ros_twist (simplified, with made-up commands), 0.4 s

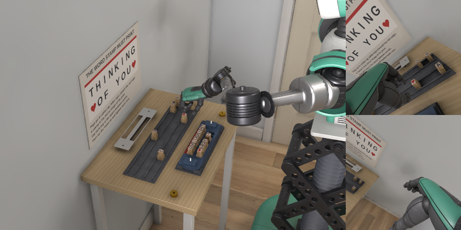R 442 -179 1278, 0 0 -100, 100 0 0, 96, tips 15 -12 123, 21 106 124, 4 106 125, -13 107 122, -28 104 102. L 512 127 918, 14 0 -99, -99 0 -14, 10, tips 15 -29 124, 15 -65 126, 6 -44 74, -10 -40 66, -21 -39 60. Base. Camera 45 1426 1939, 30 -74 -60, -92 -38 0

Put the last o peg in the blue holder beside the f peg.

right_twist: {linear: {x: 0.000, y: 0.000, z: 0.000}, angular: {x: 0.00, y: 0.00, z: 0.00}}
right_gripper: {position: 0.096}
right_thumb: {thumb_x: 0.000, thumb_y: 0.000, thumb_z: 0.000}
right_index: {index_x: 0.000, index_y: 0.000, index_z: 0.000}
right_middle: {middle_x: 0.000, middle_y: 0.000, middle_z: 0.000}
right_ring: {ring_x: 0.000, ring_y: 0.000, ring_z: 0.000}
right_little: {little_x: 0.000, little_y: 0.000, little_z: 0.000}
left_twist: {linear: {x: 0.164, y: -0.112, z: -0.007}, angular: {x: 0.00, y: -0.05, z: 0.00}}
left_gripper: {position: 0.011}
left_thumb: {thumb_x: 0.000, thumb_y: 0.000, thumb_z: 0.000}
left_index: {index_x: 0.000, index_y: 0.000, index_z: 0.000}
left_middle: {middle_x: 0.000, middle_y: 0.000, middle_z: 0.000}
left_ring: {ring_x: 0.000, ring_y: 0.000, ring_z: 0.000}
left_little: {little_x: 0.000, little_y: 0.000, little_z: 0.000}
cmd_vel: {linear: {x: 0.000, y: 0.000}, angular: {z: 0.000}}
